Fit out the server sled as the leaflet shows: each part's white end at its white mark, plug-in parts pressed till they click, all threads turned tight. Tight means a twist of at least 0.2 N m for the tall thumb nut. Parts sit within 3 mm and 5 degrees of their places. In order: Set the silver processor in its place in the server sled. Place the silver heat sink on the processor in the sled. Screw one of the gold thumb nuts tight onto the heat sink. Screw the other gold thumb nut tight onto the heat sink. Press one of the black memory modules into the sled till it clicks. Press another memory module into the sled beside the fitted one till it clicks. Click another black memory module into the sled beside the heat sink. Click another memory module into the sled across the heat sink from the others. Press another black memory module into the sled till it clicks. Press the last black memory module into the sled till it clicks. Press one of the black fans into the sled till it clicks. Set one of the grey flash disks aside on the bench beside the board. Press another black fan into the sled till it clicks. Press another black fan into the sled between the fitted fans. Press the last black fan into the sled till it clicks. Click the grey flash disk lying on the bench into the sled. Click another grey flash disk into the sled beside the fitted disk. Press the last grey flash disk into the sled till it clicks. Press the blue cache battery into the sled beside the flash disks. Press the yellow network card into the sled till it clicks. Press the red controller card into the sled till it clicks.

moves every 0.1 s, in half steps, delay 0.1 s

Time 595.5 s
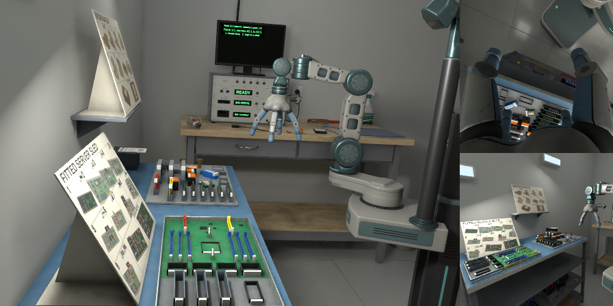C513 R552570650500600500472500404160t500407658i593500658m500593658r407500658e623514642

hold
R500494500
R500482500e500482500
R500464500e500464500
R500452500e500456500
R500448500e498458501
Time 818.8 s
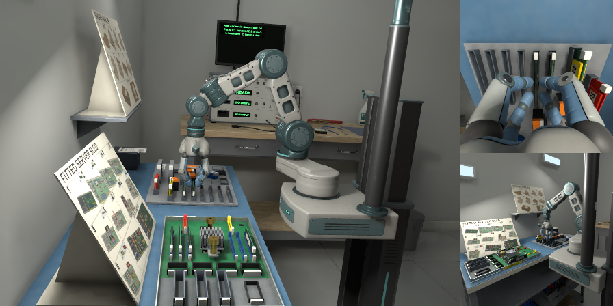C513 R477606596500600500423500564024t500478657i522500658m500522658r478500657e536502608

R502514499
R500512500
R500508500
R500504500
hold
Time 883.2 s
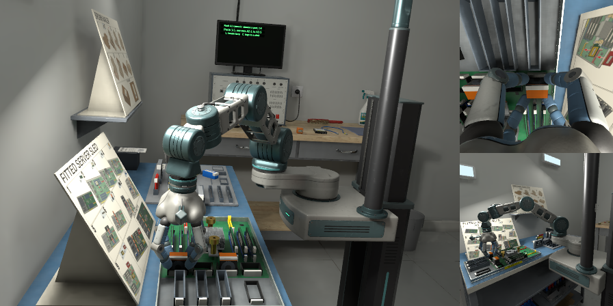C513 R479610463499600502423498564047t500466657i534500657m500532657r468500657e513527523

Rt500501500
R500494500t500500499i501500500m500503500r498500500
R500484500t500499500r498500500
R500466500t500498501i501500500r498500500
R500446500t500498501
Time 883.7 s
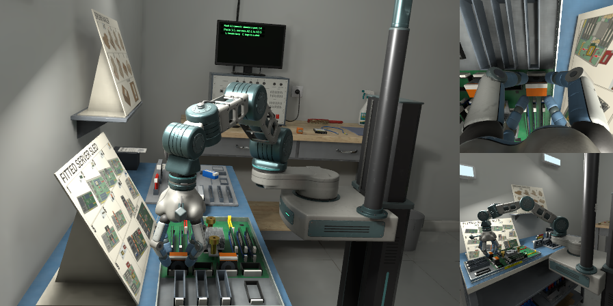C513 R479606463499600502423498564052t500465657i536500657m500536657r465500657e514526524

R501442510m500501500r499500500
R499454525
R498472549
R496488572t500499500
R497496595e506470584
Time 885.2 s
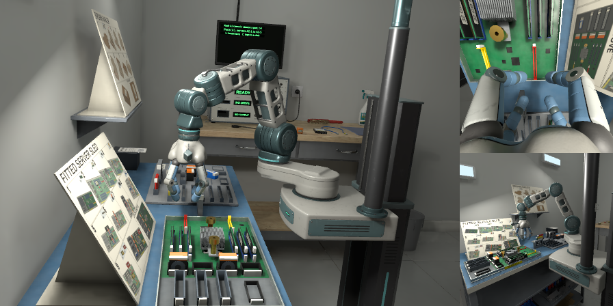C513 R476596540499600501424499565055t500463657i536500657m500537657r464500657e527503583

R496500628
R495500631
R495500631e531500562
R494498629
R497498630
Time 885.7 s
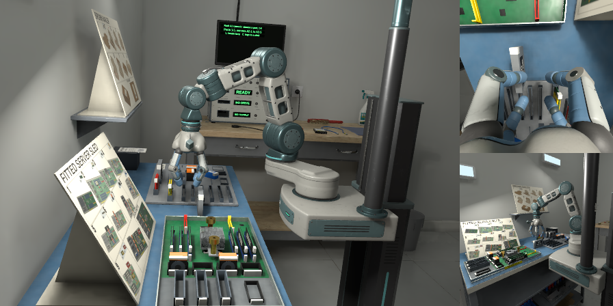C513 R474596575500600500424500565055t500463657i536500657m500537657r464500657e535501601

R494500629500502500500
R494502629
R495500631
R494500629
R496500628
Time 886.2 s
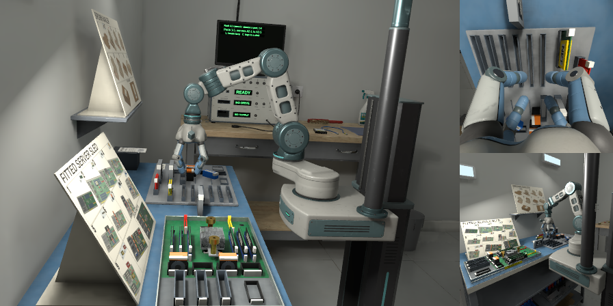C513 R473596610500600499425501566055t500463657i536500657m500537657r464500657e538501613

R495500631502502499500
R496500628
R495502625e489520547
R496510612e487524548
R499526594
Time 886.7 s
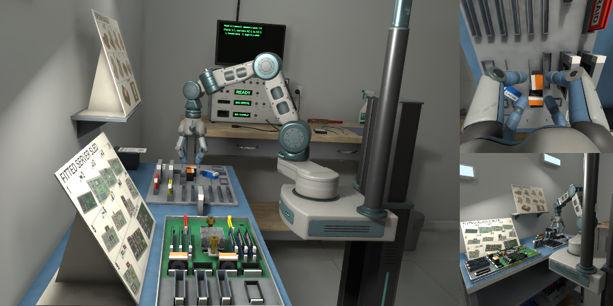C513 R471597644500600499425501566055t500463657i536500657m500537657r464500657e535506625

R497534568
R496532543
R499520523
R500508508
R500502500
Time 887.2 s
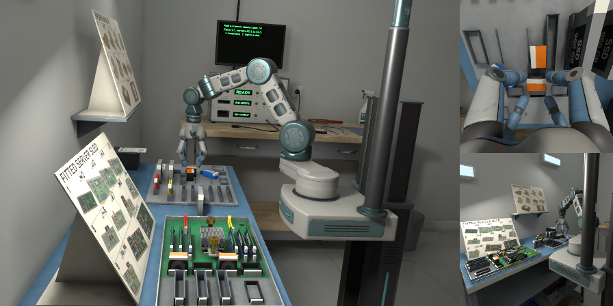C513 R471603655500600500425500566055t500463657i536500657m500537657r464500657e532509630

hold
hold
hold
R500506500
R500512500500502500500
R501516498
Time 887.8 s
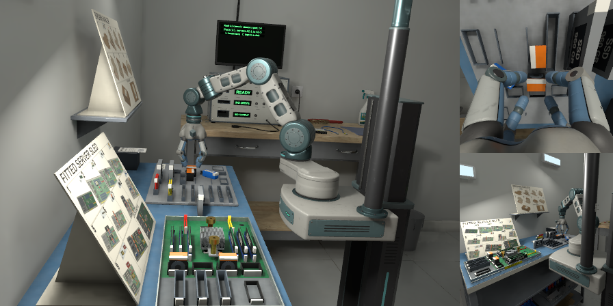C513 R471604655500600500425500567055t500463657i536500657m500537657r464500657e532510630

R501518498
R500516500
R500510500
R500504500
hold
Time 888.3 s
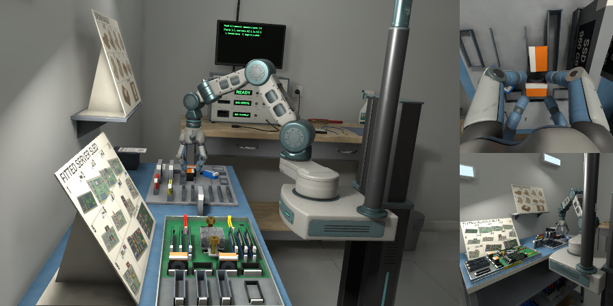C513 R471608655500600500426500567055t500463657i536500657m500537657r464500657e531510631

hold
Rt500504500i496500500m500495500r504500500
hold
Rt500504500i496500500m500495500r504500500
Rt500504500i496500500m500495500r504500500
Rt500504500i496500500m500495500r504500500
Rt500504500i501500500m500499500r504500500
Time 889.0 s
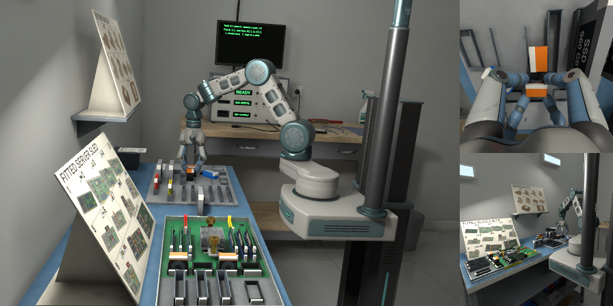C513 R471608655500600500426500567043t500469657i532500658m500531658r469500657e531510631

Rt500504499i493500498m500492497r507500498
Rt500513494i478500491m500478490r520500491
Rt500521489i466500482m500466481r532500482
Rt500523488i464500479m500464479r535500480
R500500500i465500480m500465480r534500481
Rt500521490
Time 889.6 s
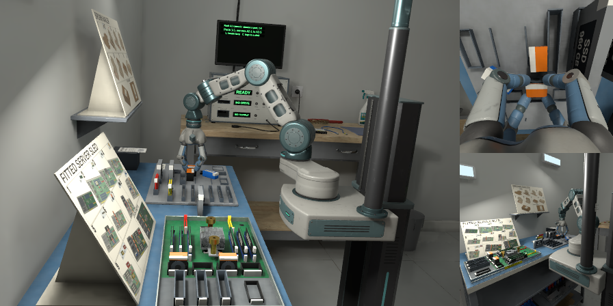C513 R471608655500600500426500567037t500472656i529500657m500528657r471500656e531510631

hold
hold
R500490500
R499474498
R501452489
R503436474
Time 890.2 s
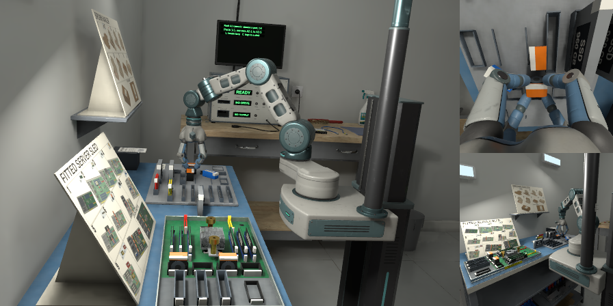C513 R471604654500600500426500567037t500472656i529500657m500528657r471500656e531510630

R504432451
R508440429
R511460403
R511478384499498498500
R512492373
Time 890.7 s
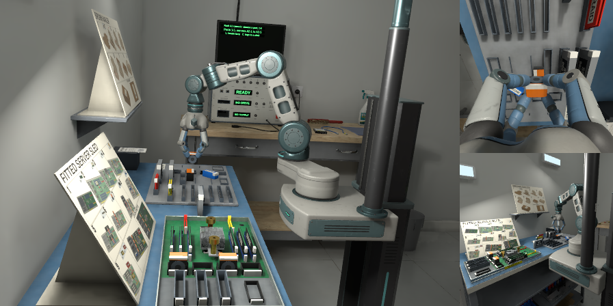C513 R473590633500600500426500567037t500472656i529500657m500528657r471500656e540502619

R513498369
R513500369e516494468
R513500369498498501500
R515500368
R513500367
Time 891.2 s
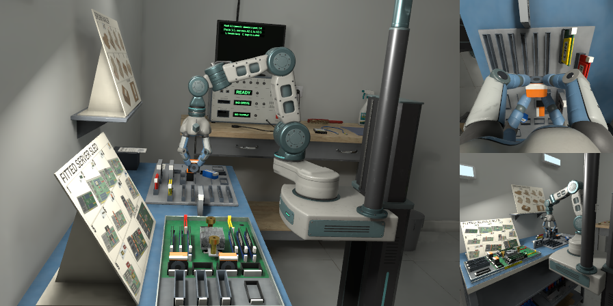C513 R477589597500600500425500566037t500472656i529500657m500528657r471500656e544499609

R513500367
R513500369
R513498369500498500500
R513500369
R513500369498498499500
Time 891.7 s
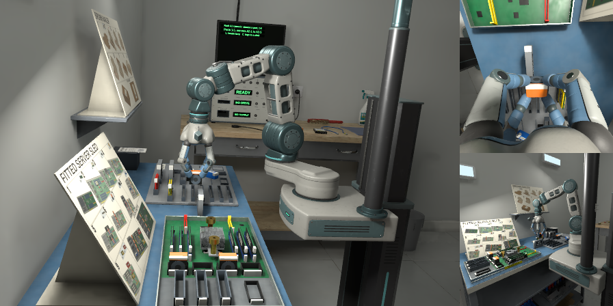C513 R481589562500600501424499566037t500472656i529500657m500528657r471500656e538499598

R513500369
R514500371498498501500
R513500369
R513500369e465518423
R513500369500498500500e467522418
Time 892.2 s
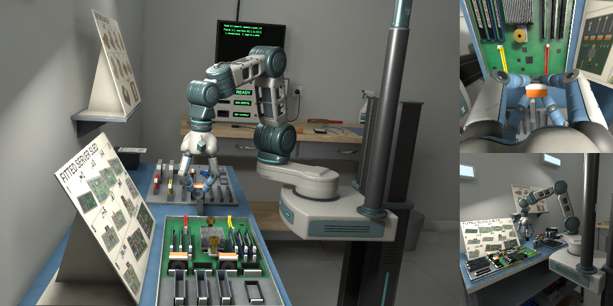C513 R485589526500600500424500565037t500472656i529500657m500528657r471500656e529502579

R514498371e469524411
R513500369
R513500369
R514500371498498501500
R512500371
